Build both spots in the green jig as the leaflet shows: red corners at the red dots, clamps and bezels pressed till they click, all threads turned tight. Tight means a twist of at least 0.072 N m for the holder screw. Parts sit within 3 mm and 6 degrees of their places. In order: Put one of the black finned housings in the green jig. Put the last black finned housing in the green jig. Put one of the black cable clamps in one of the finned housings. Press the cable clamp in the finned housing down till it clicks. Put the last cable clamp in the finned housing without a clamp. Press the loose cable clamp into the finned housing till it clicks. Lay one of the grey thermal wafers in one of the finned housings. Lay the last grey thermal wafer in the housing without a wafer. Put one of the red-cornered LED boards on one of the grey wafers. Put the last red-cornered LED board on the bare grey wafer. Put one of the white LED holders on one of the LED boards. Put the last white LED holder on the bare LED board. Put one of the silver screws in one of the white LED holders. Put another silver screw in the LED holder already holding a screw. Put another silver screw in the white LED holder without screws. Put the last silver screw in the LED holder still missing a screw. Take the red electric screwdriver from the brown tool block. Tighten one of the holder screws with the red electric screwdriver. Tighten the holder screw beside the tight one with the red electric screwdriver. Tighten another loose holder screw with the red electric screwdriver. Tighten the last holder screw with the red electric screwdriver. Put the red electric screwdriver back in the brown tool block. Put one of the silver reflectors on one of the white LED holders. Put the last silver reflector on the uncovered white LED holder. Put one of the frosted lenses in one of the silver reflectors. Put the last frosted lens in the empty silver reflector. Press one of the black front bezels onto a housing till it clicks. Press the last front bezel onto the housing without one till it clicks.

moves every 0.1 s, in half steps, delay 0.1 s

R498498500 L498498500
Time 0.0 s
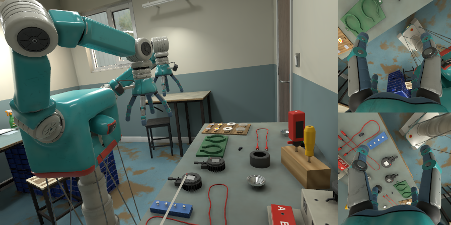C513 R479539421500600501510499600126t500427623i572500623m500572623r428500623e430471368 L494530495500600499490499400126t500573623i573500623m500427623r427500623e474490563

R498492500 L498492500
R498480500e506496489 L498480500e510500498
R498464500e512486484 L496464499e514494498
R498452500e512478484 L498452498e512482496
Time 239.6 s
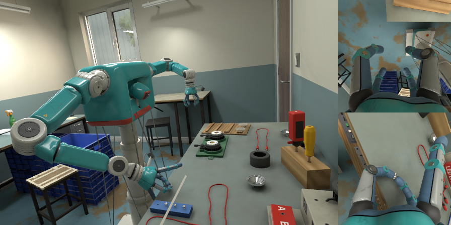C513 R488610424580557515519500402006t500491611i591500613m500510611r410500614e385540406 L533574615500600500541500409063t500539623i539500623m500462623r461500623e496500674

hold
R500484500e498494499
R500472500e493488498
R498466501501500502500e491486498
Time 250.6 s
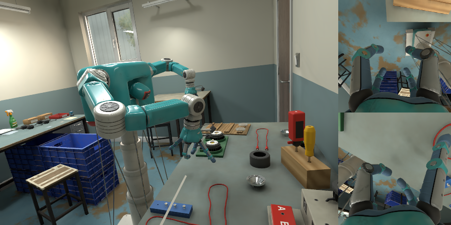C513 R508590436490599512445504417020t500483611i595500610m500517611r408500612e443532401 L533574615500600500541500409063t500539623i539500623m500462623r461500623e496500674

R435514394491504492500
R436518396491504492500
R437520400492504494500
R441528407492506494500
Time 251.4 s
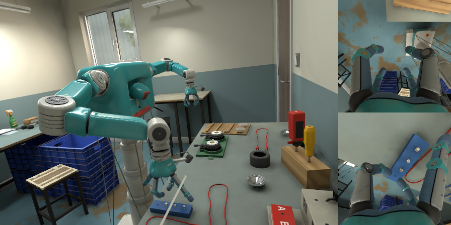C513 R486600399499600501441501420020t500483611i595500610m500517611r408500612e417524394 L533574615500600500541500409063t500539623i539500623m500462623r461500623e496500674

hold
hold
hold
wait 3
R502506493
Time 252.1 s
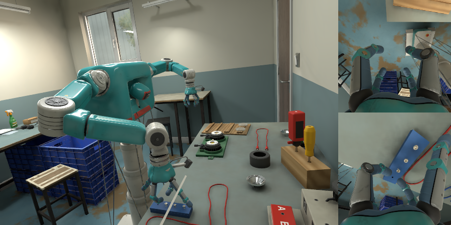C513 R485603398500600501440500420020t500483611i595500610m500517611r408500612e417524394 L533574615500600500541500409063t500539623i539500623m500462623r461500623e496500674

R503518489
R502524491498500499500
R501522496
R500512500500500500500
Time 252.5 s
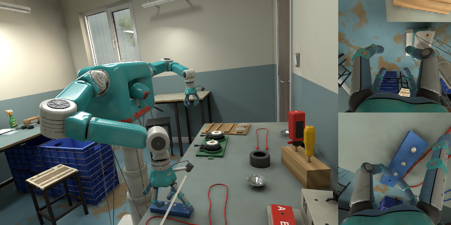C513 R486607396500600500440500420020t500483611i595500610m500517611r408500612e418527395 L533574615500600500541500409063t500539623i539500623m500462623r461500623e496500674

hold
R498498501
Rt500504500i502500498m500496500
Rt500505500m500495500
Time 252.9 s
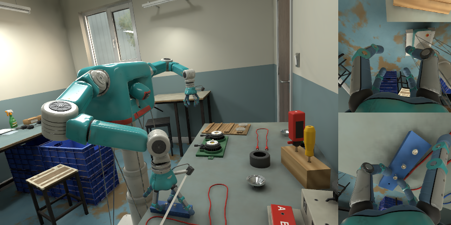C513 R486608396500600500440500420020t500483611i595500610m500517611r408500612e418528395 L533574615500600500541500409063t500539623i539500623m500462623r461500623e496500674

Rm500495500
Rt500504500m500495500
Rt500504500m500495500
Rt500504500m500495500
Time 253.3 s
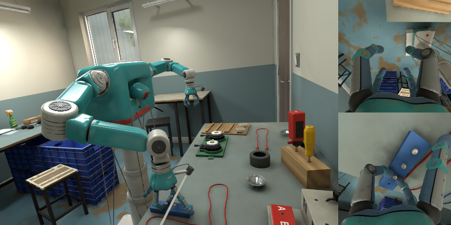C513 R486608396500600500440500420009t500489611i594500610m500511611r408500612e418528395 L533574615500600500541500409063t500539623i539500623m500462623r461500623e496500674

Rt500505500m500499499
Rt500500499i501500499m500498498r496500497
Rr497500498
Ri500500499
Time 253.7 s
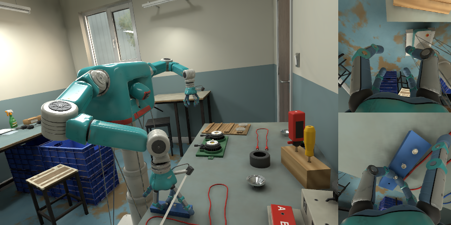C513 R486608396500600500440500420006t500490611i594500611m500510612r406500611e418527395 L533574615500600500541500409063t500539623i539500623m500462623r461500623e496500674

hold
Ri501500499r501500500
hold
R501496502i502500498
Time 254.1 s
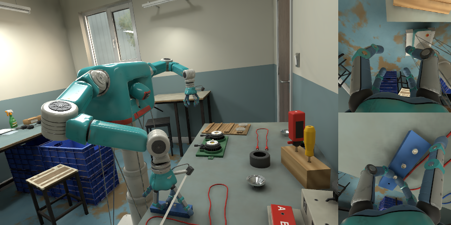C513 R486608396500600500440500420007t500490611i591500613m500510611r408500612e418528395 L533574615500600500541500409063t500539623i539500623m500462623r461500623e496500674

R501482504
R505466509500496500500
R517456530500488500500
R534454557500480500500
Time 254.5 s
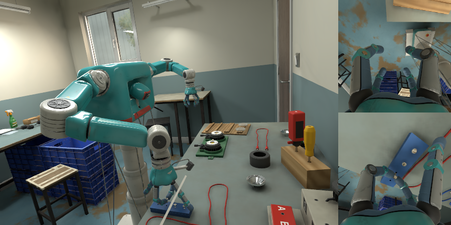C513 R487602399500600500444500417006t500490611i590500614m500509611r410500614e419525395 L533574615500600500541500409063t500539623i539500623m500462623r461500623e496500674

R547458582500472500500
R558462597500466500500t500501499
R563468606500462500500
R564472610500462500500
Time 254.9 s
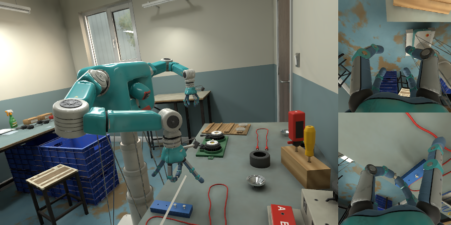C513 R499594419500600500465500406006t500490611i590500614m500509611r410500614e431529397 L533574615500600500541500409063t500539623i539500623m500462623r461500623e496500674

R564476608500462500500t500501500
R564478610500462500500
R564482610500462500500
R565486612502460499500
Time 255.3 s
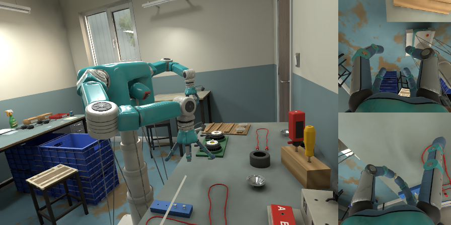C513 R513590443500600500494500400006t500490611i590500614m500509611r410500614e451534405 L533574615500600500541500409063t500539623i539500623m500462623r461500623e496500674

R566490610502460499500
R564492610500462500500
R564494610500462500500
R564498610500462500500
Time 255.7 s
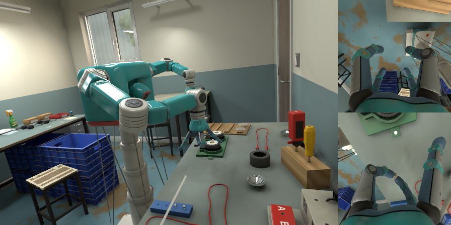C513 R526589464500600500519500402006t500490611i590500614m500509611r410500614e467536416 L533574615500600500541500409063t500539623i539500623m500462623r461500623e496500674

R559506601500464500500
R549514588502468499500e552506583
R532520559501478498500e530512560
R518522532499490498500
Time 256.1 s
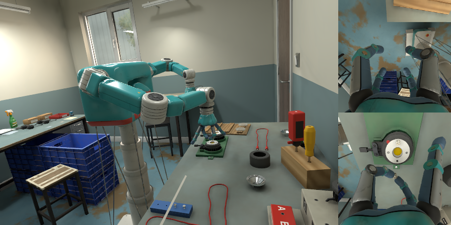C513 R538591485500600500544500410006t500490611i590500614m500509611r410500614e482536435 L533574615500600500541500409063t500539623i539500623m500462623r461500623e496500674

R506514513500496500500
R501502504
hold
hold
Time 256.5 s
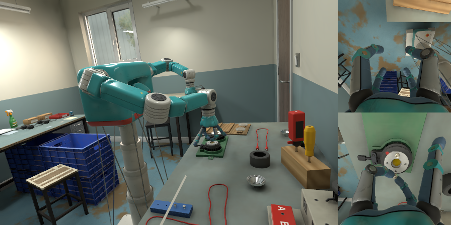C513 R539594488500600500546500411006t500490611i590500614m500509611r410500614e484537440 L533574615500600500541500409063t500539623i539500623m500462623r461500623e496500674

hold
hold
hold
R499502496505500503500
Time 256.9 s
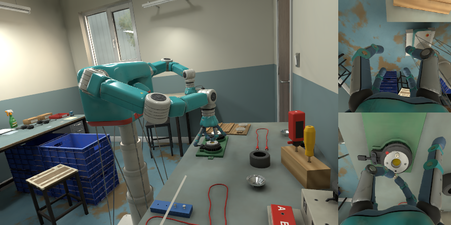C513 R539594488500600500546500411006t500490611i590500614m500509611r410500614e484537440 L533574615500600500541500409063t500539623i539500623m500462623r461500623e496500674

R500508494508500506500
R499510496506500507500
R498510499503500503500
R498510501
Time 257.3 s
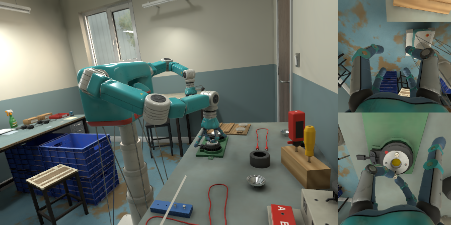C513 R539596487496600504546505411006t500490611i590500614m500509611r410500614e484538440 L533574615500600500541500409063t500539623i539500623m500462623r461500623e496500674

R500508500
R500504500
hold
hold
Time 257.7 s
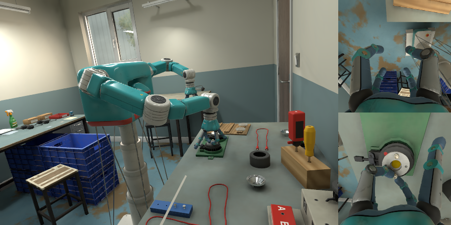C513 R539598487496600504546506411006t500490611i590500614m500509611r410500614e484539440 L533574615500600500541500409063t500539623i539500623m500462623r461500623e496500674

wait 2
R498500501
R498502501
R498502501
Rt500501499m500499500
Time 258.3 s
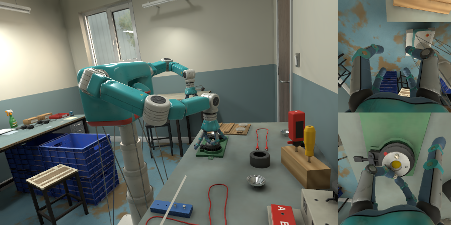C513 R539599487496600504546506411006t500490611i590500614m500509611r410500614e484539440 L533574615500600500541500409063t500539623i539500623m500462623r461500623e496500674

hold
Ri503500497r497500497
Rt500501500i501500499r499500499
Rt500499500i501500500m500501499r499500500
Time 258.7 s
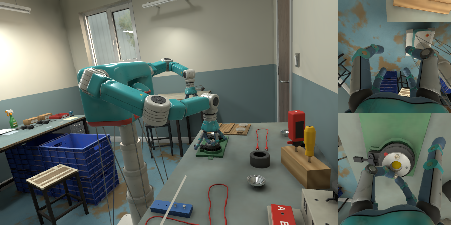C513 R539599487496600504546506411006t500490611i590500614m500509611r411500614e483539440 L533574615500600500541500409063t500539623i539500623m500462623r461500623e496500674

Rt500497500m500502499
Rt500496500m500504500
Rt500495500m500505500
Rt500496500i504500497m500506500r496500497
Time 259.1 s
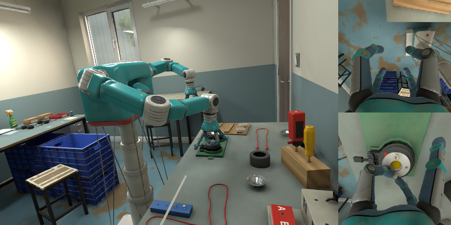C513 R539599487496600504546506411010t500488611i589500614m500511610r411500614e484539440 L533574615500600500541500409063t500539623i539500623m500462623r461500623e496500674

Ri505500496m500504500r495500496
Ri505500496r495500496
Ri503500497r497500497
Ri502500498r498500498
hold
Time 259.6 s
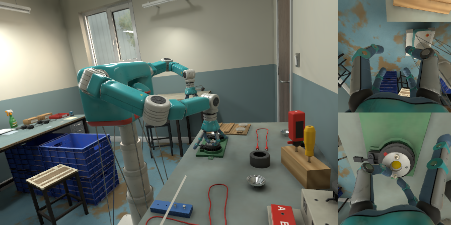C513 R539599487496600504546506411019t500484611i594500611m500516611r406500611e484539440 L533574615500600500541500409063t500539623i539500623m500462623r461500623e496500674

Ri503500497r497500497
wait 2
R498482501i502500498r498500498
R498466501
R500460500
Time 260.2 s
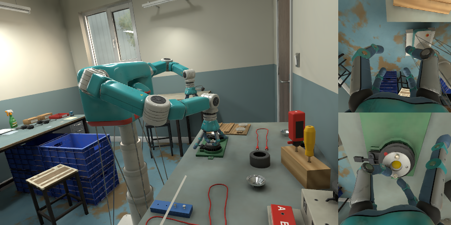C513 R539598487496600504546506411019t500484611i594500611m500516611r406500611e484539440 L533574615500600500541500409063t500539623i539500623m500462623r461500623e496500674

R498466501i502500498r498500498
R498478501
Rr498500498
Ri502500498r498500498
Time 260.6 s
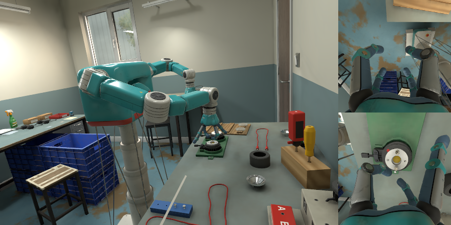C513 R539591487496600504546506411019t500484611i593500612m500516611r408500612e484536439 L533574615500600500541500409063t500539623i539500623m500462623r461500623e496500674

hold
Rr498500498 B501500499
Ri502500498r498500498 B509500495
Ri502500498 B523500486
